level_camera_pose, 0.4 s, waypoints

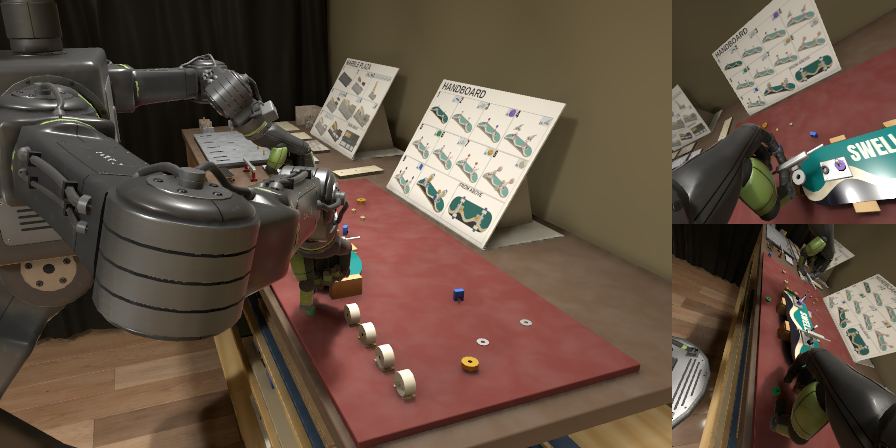R -40 392 703, -1 100 0, 13 1 99, 12, tips 17 28 107, 17 66 108, 6 44 74, -10 41 66, -22 39 59. L -83 324 1016, 6 100 -4, -80 2 -60, 0, tips 18 -35 106, 19 -55 108, 7 -45 62, -10 -43 56, -22 -42 51. Base. Camera 425, 0 36 93, 100 1 0
R490598426499600500513501599012t500500500i500500500m500500500r500500500l500500500 L479581504506600496420502440000t500500500i500500500m500500500r500500500l500500500 B500500500

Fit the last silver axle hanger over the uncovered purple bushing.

R490598426499600500513500599012l501500499 L481578496507600501473503404000t501496498i501506497r500501500l501501501
